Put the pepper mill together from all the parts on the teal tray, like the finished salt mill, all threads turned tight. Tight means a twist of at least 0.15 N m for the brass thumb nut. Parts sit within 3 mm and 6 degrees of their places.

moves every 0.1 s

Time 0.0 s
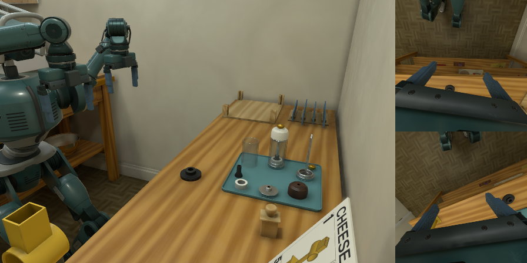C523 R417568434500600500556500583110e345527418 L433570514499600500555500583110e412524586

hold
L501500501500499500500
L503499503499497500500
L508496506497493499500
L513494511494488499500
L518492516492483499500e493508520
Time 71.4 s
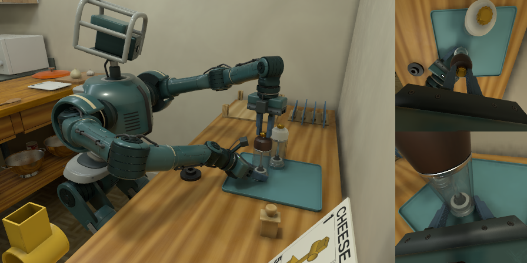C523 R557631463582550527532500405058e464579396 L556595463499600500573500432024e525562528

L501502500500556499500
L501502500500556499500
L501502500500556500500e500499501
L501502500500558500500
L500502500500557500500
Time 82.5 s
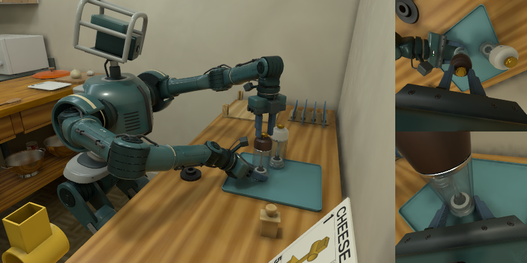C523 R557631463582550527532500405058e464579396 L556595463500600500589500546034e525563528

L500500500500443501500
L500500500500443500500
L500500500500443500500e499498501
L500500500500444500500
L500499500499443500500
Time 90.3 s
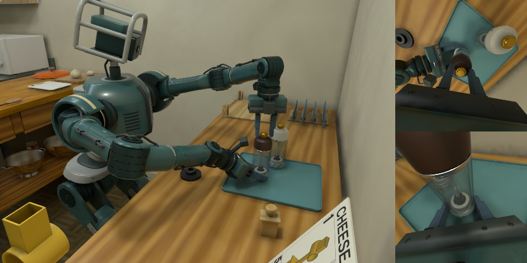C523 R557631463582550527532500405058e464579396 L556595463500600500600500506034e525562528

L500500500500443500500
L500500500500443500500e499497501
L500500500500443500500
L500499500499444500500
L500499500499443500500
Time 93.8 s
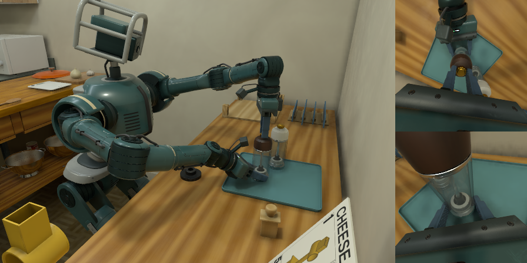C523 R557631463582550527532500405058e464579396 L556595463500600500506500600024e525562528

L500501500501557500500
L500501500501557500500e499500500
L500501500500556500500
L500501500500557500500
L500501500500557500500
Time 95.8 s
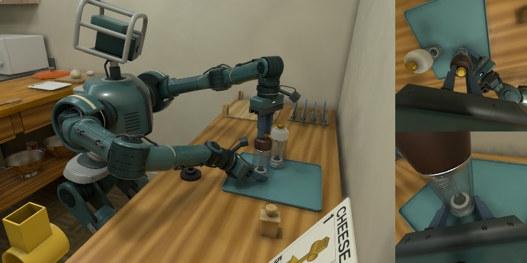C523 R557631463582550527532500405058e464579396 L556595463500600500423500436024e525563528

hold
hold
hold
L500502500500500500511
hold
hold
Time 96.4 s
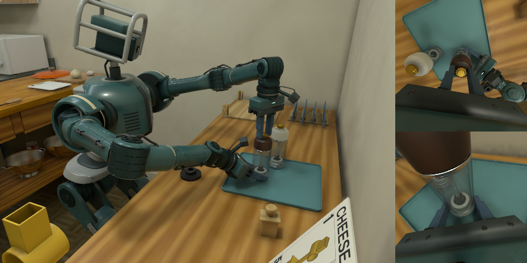C523 R557631463582550527532500405058e464579396 L556596463500600500418500442035e525563528

hold
L500499500500493500500
L500499500500482500500
L500499500500468500500
L500500500500455500500
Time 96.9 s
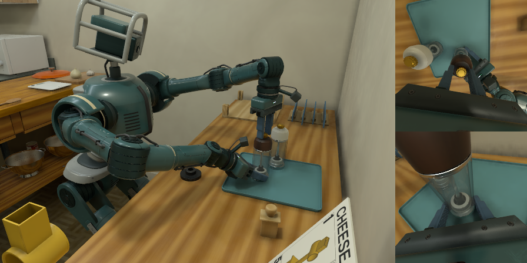C523 R557631463582550527532500405058e464579396 L556596463500600500436500424035e525563528

L500500500500447500500
L500500500500444500500e500498500
L500500500500443500500
L500500500500443500500
L500500500500443500500
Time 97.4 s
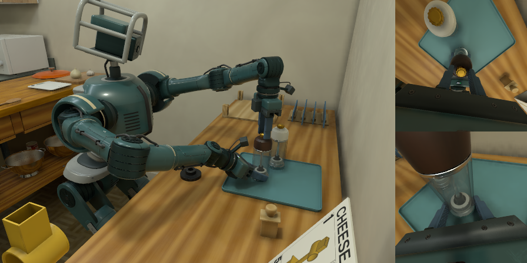C523 R557631463582550527532500405058e464579396 L556596463500600500529500404035e525563528

L500500500500443500500e500498499
L500500500500443500500
L500499500500443500500
L500500500500443501500
L500500500500443500500e499497501
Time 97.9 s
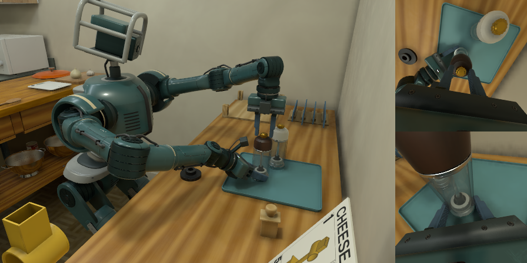C523 R557631463582550527532500405058e464579396 L556595463500600500594500465035e525563527

L500500500500443500500
L500499500499443500500
L500500500499443500500
L500500500500443500500
L500500500500449501500e499497499
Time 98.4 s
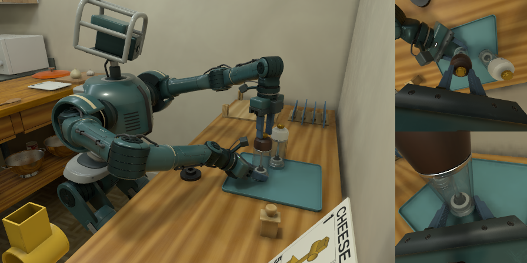C523 R557631463582550527532500405058e464579396 L556595463500600500571500570035e525563528

L500500500500458500500
L500499501500472500500
L500499500500487500500
hold
hold
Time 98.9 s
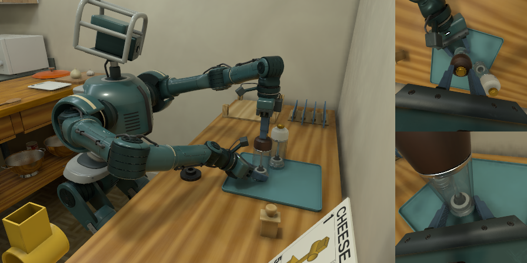C523 R557631463582550527532500405058e464579396 L556595463500600500535500594035e525562528

hold
L500500500500500500481
hold
hold
hold
L500500500500506500500
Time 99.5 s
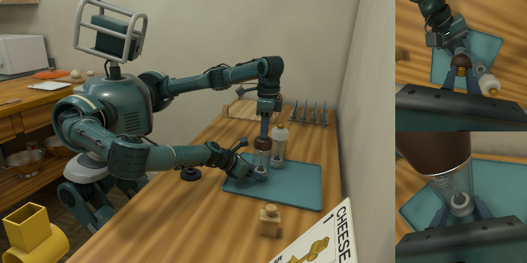C523 R557631463582550527532500405058e464579396 L556595463500600500535500594024e525562528

L500500500500517500500
L500501500500532500500
L500501500500546500500
L500501500500554500500
L500501500500557500500e500499501
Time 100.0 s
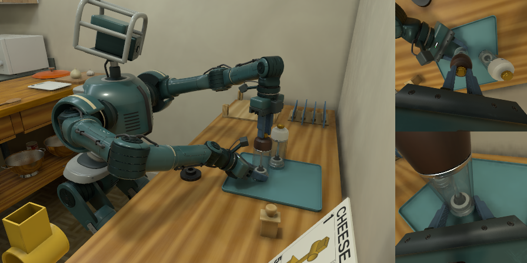C523 R557631463582550527532500405058e464579396 L556595463500600500583500555024e525563527

L500501500500556500500
L500501500500557500500
L500501500500558500500
L500501500500557500500e500499501
L501501500500556500500
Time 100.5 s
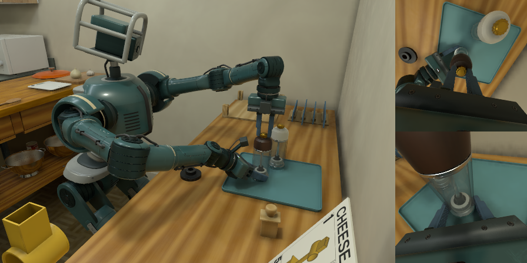C523 R557631463582550527532500405058e464579396 L556595463499600500591500458024e525563528

L501502500500557500500
L500502500500557499500
L500502500500557499500
L501502500500558500500e500499502
L500502500500558500500
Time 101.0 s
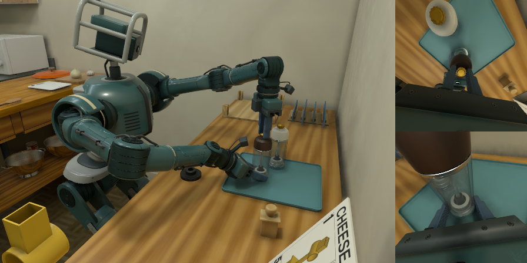C523 R557631463582550527531500405058e464579396 L556596463500600500511500401025e525563528

L500502500500558500500
L500502500500557500500
L500501500500552500500
L500501500500543500500
L500501500500528500500
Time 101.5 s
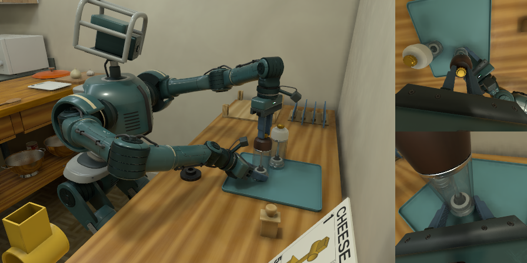C523 R557631463582550527531500405058e464579396 L556596463500600500427500432024e525564528

L500501500500513500500
L500501500500505500500
hold
hold
R500500500500499500515 L500501500500501500527
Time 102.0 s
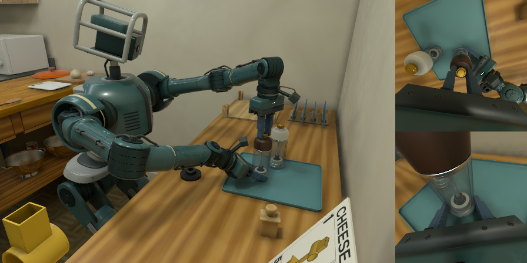C523 R557631463582550527531500405058e464579396 L556596463500600500420500440024e525564528

hold
hold
hold
hold
hold
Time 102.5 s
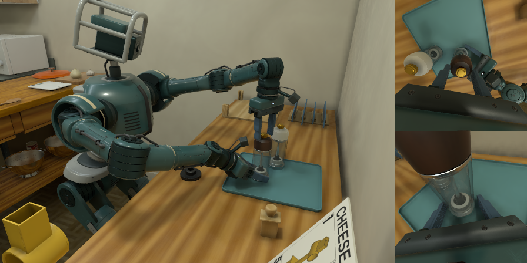C523 R557631463582550527532500405073e464579396 L556596463500600500419500441051e525564528

R498499499 L500496500
R495497498 L500491500
R489492496 L500481500
R483486494 L500469500e488478490
R477480493 L499461500
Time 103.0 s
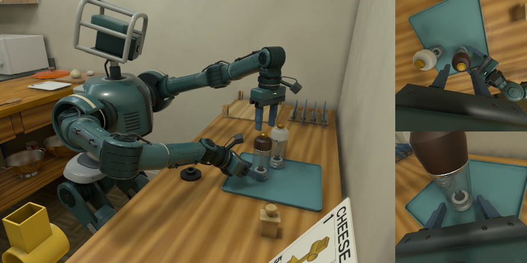C523 R551626461582550527532500405073e461577393 L557586463500600500419500441051e523559525

R473474492e477480485 L499464501
R478477493e480479489 L499480500
R489489497
hold
hold
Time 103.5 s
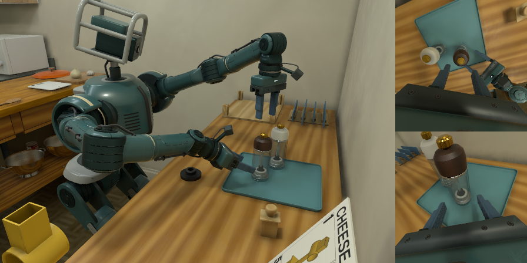C523 R544619458582550527532500405073e454570388 L556579463500600500419500441051e518553521

hold
hold
R500500500
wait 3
R498498499
R494495498
R488491496
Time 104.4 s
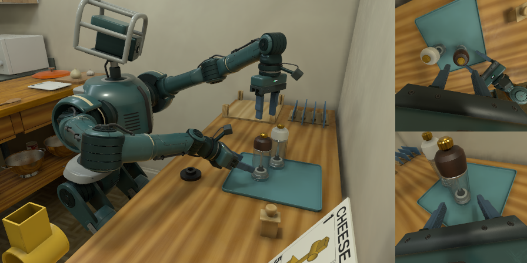C523 R543618458582550527532500405073e453569388 L556579463500600500419500441051e518553521

R483488494
R481487493
R482488494
R487491496
R492495498
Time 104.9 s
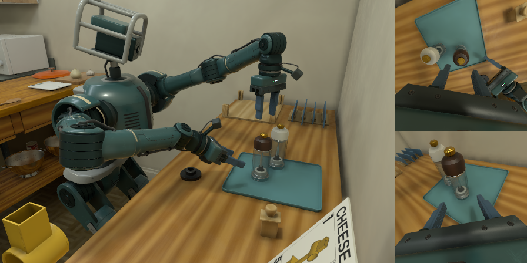C523 R534612455582550527532500405073e444566384 L556579463500600500419500441051e518553521

R497498499
R499499499
hold
hold
hold
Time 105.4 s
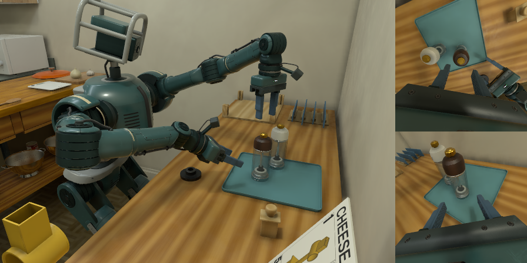C523 R533611455582550527532500405073e443566383 L556579463500600500419500441051e518553521

hold
hold
hold
hold
hold
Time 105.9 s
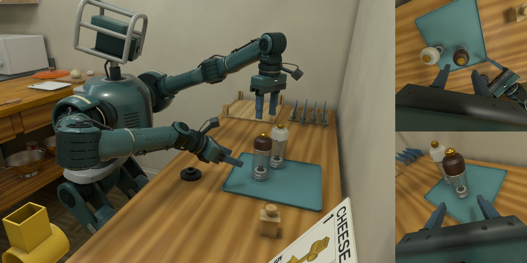C523 R533611455582550527532500405073e443566383 L556579463500600500419500441051e518553521

done
